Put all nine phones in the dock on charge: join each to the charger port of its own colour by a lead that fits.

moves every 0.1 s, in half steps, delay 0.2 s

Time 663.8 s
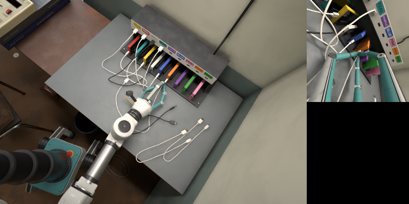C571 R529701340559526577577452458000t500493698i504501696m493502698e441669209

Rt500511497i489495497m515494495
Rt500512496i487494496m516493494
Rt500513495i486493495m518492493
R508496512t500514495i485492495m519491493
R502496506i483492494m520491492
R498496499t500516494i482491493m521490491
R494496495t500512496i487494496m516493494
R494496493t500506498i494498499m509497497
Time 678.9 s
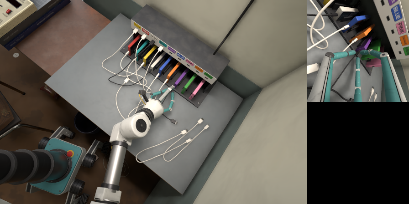C571 R537703332556544571582456462018t500484700i513508699m486508699e457661199

R484516488515498487500e381544550
R490508495508498491500e426526538
Re463514523
hold
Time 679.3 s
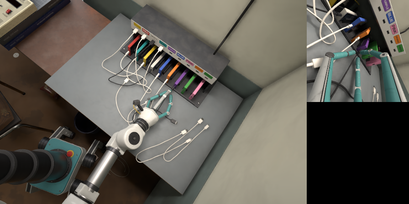C571 R535705330558529576578453458018t500484700i513508699m486508699e435669206

hold
hold
hold
hold
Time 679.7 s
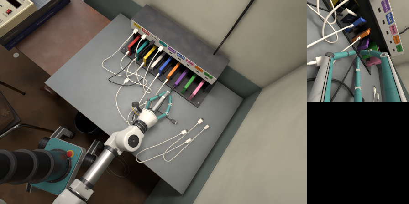C571 R534705330558528576577452458018t500484700i513508699m486508699e433670208

hold
R501498502
R501500502
R503500503
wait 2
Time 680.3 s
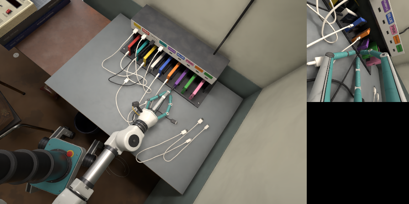C571 R535706330558528576577452458018t500484700i513508699m486508699e434670208

hold
Rt500503500i498499500m502499500
Rt500506500i496498500m504498500
hold
Rt500506500i496498500m504498500
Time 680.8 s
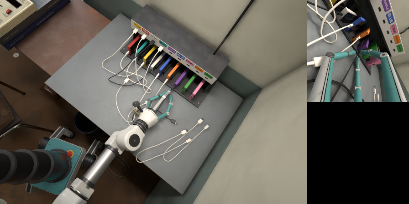C571 R535706330558528576577452458014t500487700i512507699m488507699e434670208

Rt500506500i496498500m504498500
Rt500506500i496498500m504498500
Rt500506499i501500500m504498500
Rt500507499m504498500
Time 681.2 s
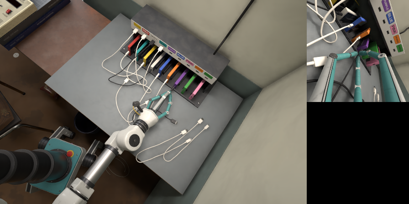C571 R535706330558528576577452458003t500494700i508506700m493504699e434670208

Ri501499500m504497500
Rm505496500
Rm506495499
Rt500504499m507494498
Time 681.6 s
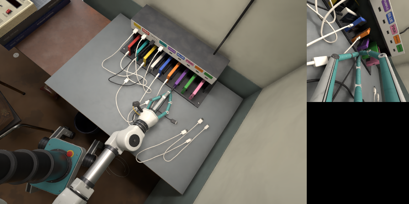C571 R535706330558528576577452458002t500497700i510506700m494505701e434670208

Rt500507497i492496497m509493495
Rt500510496i489494496m512491494
hold
hold
hold
